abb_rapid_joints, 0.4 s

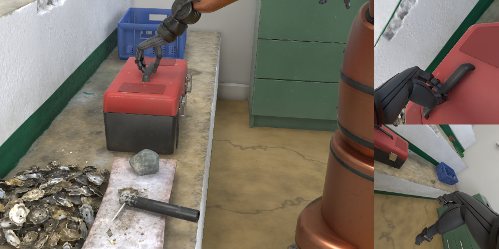R joints -3 29 -6 143 24 -33 -33, 399 -162 395, 0 0 -100, 100 0 0, 81, tips 13 -10 103, 18 89 104, 3 90 105, -11 90 102. L joints 1 103 -78 36 47 24 32, 674 365 199, 2 4 -100, -71 -71 -4, 16, tips 13 -20 104, 18 -48 106, 4 -49 105, -10 -49 103. Torso joints 20. Camera -572 1277 667, 70 -60 -39, -64 -76 3
T_ROB_R: MoveAbsJ [-3.2,28.6,-5.7,143.2,23.9,-32.7,-32.5], vmax, fine, tool0;
T_ROB_R: g_MoveTo 80.6;
T_ROB_R: Set_thumb [12.5,-10.3,103.3];
T_ROB_R: Set_index [17.8,89.0,104.3];
T_ROB_R: Set_middle [3.3,89.6,105.3];
T_ROB_R: Set_ring [-10.6,89.9,102.2];
T_ROB_L: MoveAbsJ [1.1,103.2,-77.7,36.1,46.5,23.9,32.2], vmax, fine, tool0;
T_ROB_L: g_MoveTo 15.9;
T_ROB_L: Set_thumb [12.8,-19.6,104.4];
T_ROB_L: Set_index [17.6,-47.8,106.0];
T_ROB_L: Set_middle [4.3,-48.5,105.2];
T_ROB_L: Set_ring [-10.1,-48.5,102.6];
Set_torso [19.7];

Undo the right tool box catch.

T_ROB_R: MoveAbsJ [-3.1,28.5,-5.7,143.4,23.7,-32.8,-32.4], vmax, fine, tool0;
T_ROB_L: MoveAbsJ [-0.5,101.7,-75.9,39.5,47.0,22.8,29.9], vmax, fine, tool0;
T_ROB_L: g_MoveTo 0.9;
T_ROB_L: Set_thumb [16.5,-53.4,90.3];
T_ROB_L: Set_index [16.2,-26.1,95.7];
T_ROB_L: Set_middle [4.3,-39.1,100.7];
T_ROB_L: Set_ring [-9.6,-41.7,99.6];
